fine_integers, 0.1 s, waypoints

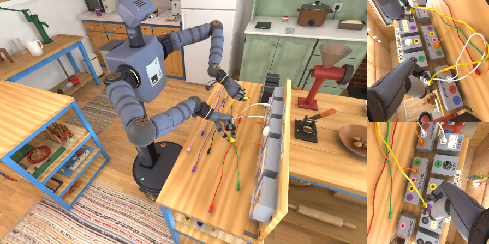R 577 -177 1038, 59 -56 -57, 69 73 0, 4, tips 14 33 124, 16 60 126, 7 45 63, -10 43 56, -22 42 51. L 583 127 1039, 75 34 -57, -42 91 -1, 4, tips 15 -33 125, 15 -61 126, 6 -45 63, -10 -43 57, -22 -41 51. Base. Camera 633 -750 1691, -32 64 -70, 92 38 -7
57743,-17673,103825,8181,20572,-4276,450,1387,3266,12449,1614,5972,12634,658,4458,6332,-987,4262,5649,-2221,4199,5150,58301,12676,103876,-4784,21340,2408,427,1467,-3348,12464,1538,-6078,12582,618,-4471,6310,-987,-4323,5687,-2164,-4143,5106,0,0,0

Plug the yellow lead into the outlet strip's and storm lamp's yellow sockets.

57897,-17368,103888,4900,21370,-2585,0,1487,4365,12150,1751,4933,12311,648,4432,6334,-1009,4257,5550,-2155,4193,5062,58168,6557,104249,-2233,21665,1099,0,1585,-4308,12125,1647,-5148,12295,695,-4486,6235,-1011,-4306,5612,-2124,-4144,5105,1,0,-8
